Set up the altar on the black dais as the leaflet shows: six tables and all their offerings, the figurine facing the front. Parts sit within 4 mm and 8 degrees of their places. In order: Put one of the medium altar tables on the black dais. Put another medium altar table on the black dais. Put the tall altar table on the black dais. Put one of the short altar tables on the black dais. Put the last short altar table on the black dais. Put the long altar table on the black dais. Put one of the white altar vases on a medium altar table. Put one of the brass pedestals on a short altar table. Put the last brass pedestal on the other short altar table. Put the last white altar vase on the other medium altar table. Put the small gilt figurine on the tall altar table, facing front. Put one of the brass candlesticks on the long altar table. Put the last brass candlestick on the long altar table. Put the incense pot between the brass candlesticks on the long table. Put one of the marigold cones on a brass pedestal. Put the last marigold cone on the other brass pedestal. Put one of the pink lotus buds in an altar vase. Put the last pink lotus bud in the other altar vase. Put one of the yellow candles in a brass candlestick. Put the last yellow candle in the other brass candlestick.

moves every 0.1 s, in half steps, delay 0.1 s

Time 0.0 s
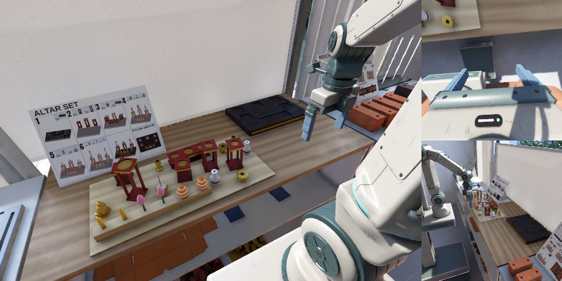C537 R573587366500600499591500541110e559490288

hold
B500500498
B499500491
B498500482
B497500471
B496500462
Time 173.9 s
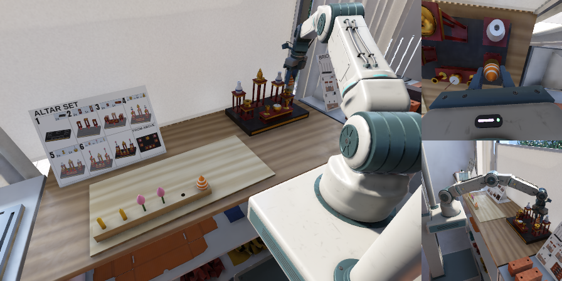C537 R596609506492599511582500557037e589527415

R500506500
hold
hold
hold
R500508500
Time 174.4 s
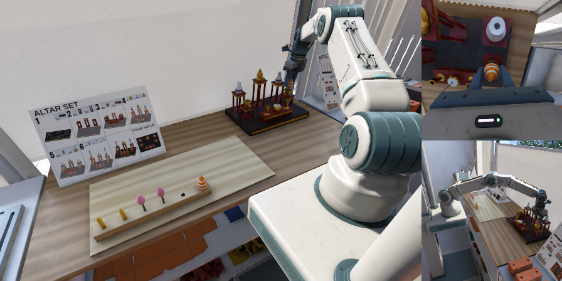C537 R596611506491599511582501557037e589528415

R499514499
R499518499
R500516500
R500514500
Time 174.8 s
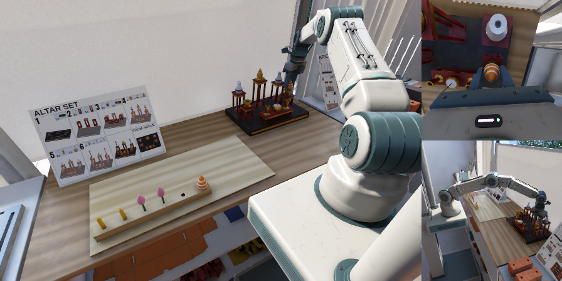C537 R596613506491599511582501557037e589529415

R500514500
hold
hold
hold
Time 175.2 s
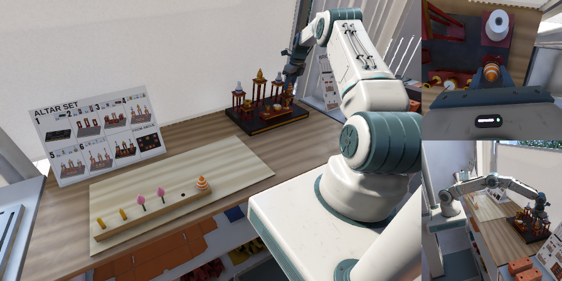C537 R596616506491599511582501557037e590530416

R500500500500500500515
hold
hold
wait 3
R503482497
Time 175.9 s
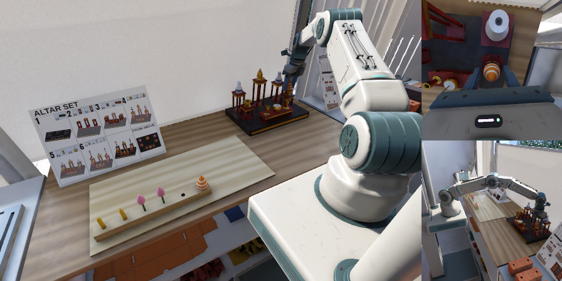C537 R596616506491599511582501557052e590530416

R504464496
R506442491
R501436487
R488438475500496500500
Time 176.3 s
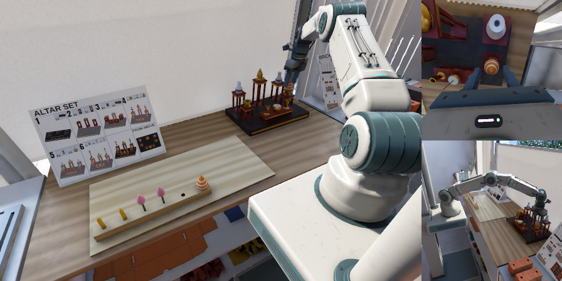C537 R596608505491599511582501557052e590526414

R471452455499492499500
R448472433499488499500
R435490417497486497503
R428504410497484497500
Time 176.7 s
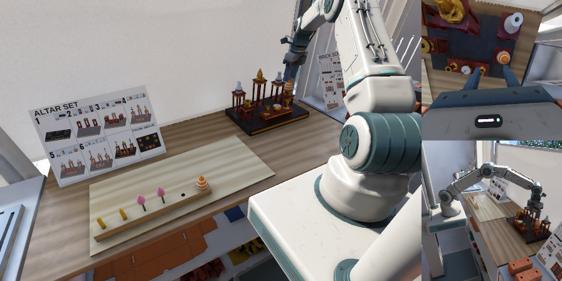C537 R589599495491599510578500562052e587513407

R427510409497484497500
R427512409497484497500
R427514409496484499500
R428514410496482499500
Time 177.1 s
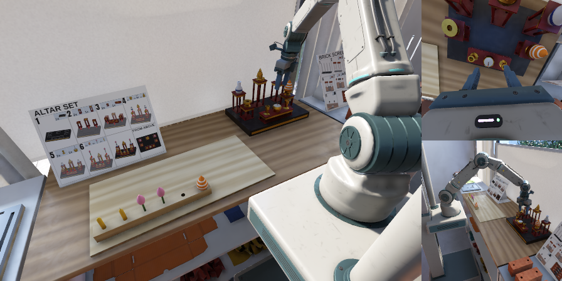C537 R575601476492599508571500571055e581499397

R430514412499482499500
R428512410499484499500
R427512409497484497503
R428512410497484497500
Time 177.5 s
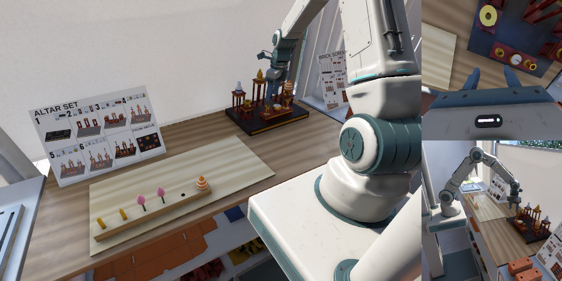C537 R560604458493600506562500578056e575490388

R428512410497484497500
R428512410497484497500
R427514409497484497500
R425514410499484499500
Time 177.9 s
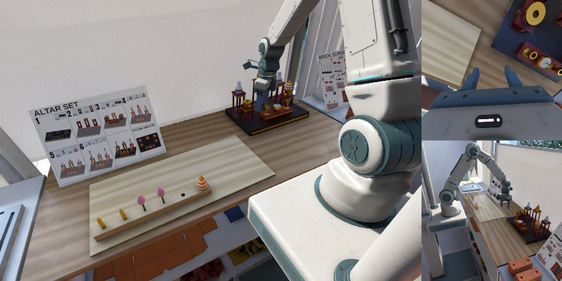C537 R546606440494600504553500585058e569485380

R428512410499484499503
R428512410499484499500
R428512410497484497500
R428512410497482497500
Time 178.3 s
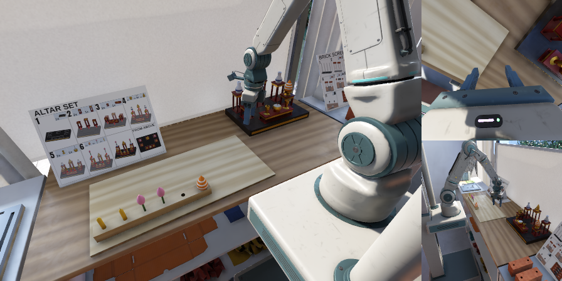C537 R531609422495600503543500590061e562482373

R428512410497482497500
R428514410499484499500
R428514410499484499500
R427512409499484499500
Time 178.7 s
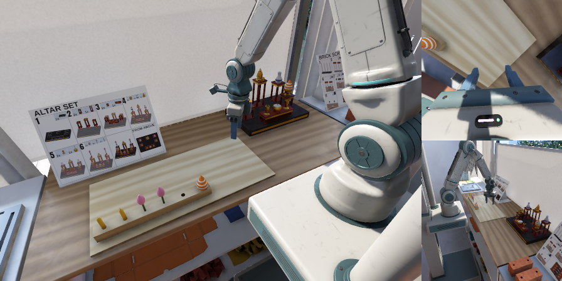C537 R517612404497600501532500595061e555481367

R427512409499484499503
R428512410499484499500
R428514410499484496500
R430516412499484496500
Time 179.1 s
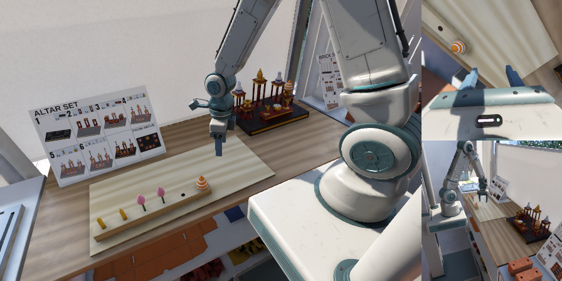C537 R502614386499600500521500598064e546481361

R431518413499484499500
R443520427499486499500
R455524443499490499500
R471526466500494500500
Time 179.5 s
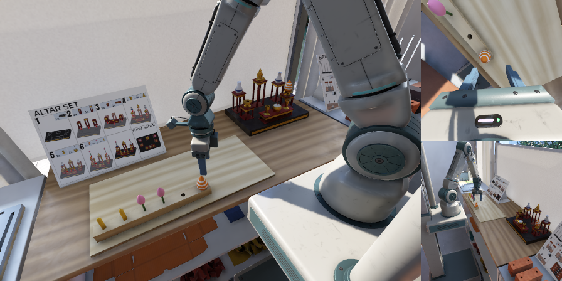C537 R489618370501600500511500599064e535484356

R489524486
R499512499
hold
R500500500
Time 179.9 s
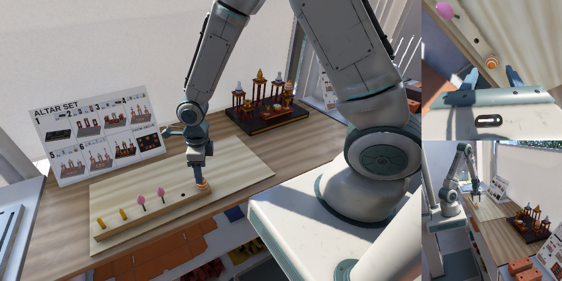C537 R487622366501600500509500600064e530487355

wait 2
R500518500499500499497
R500538500499500499496
R500556500
R500558500500500500497
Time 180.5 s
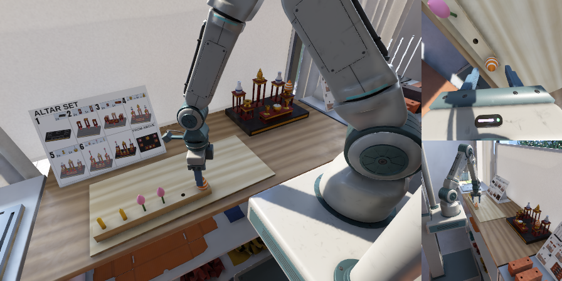C537 R487627367502600499509501600060e527489356

R501548499
R500534500501500501497
R500518500
R500506500500500500497
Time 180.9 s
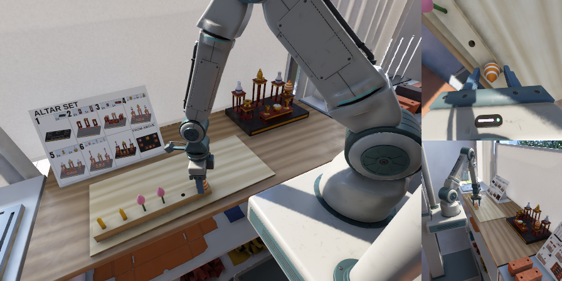C537 R487636366501600500509500600054e520495358

hold
R500498500500500500497
hold
R503500500500500500497
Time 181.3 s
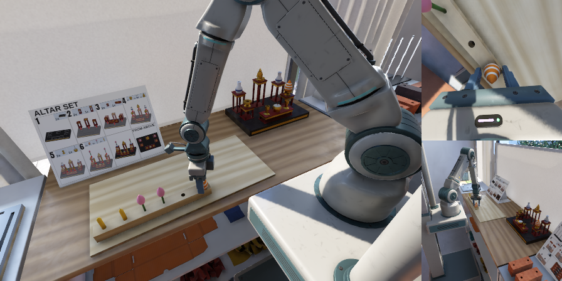C537 R487636366501600500509500600048e520496358

hold
R500500500500500500497
hold
R500500500500500500497
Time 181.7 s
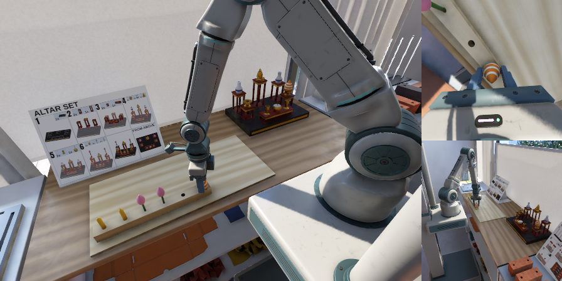C537 R487636366501600500509500600042e520496358

hold
R500500500500500500497
hold
hold
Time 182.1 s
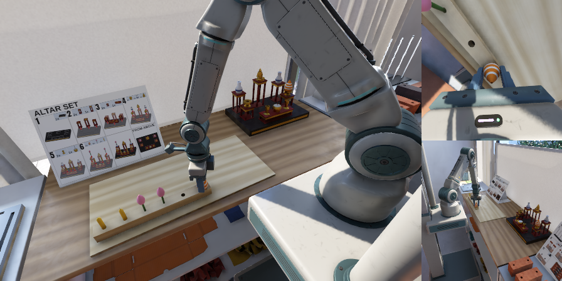C537 R487636366501600500509500600037e520496358

hold
R501484501
R501466501
R500444500
R503432503
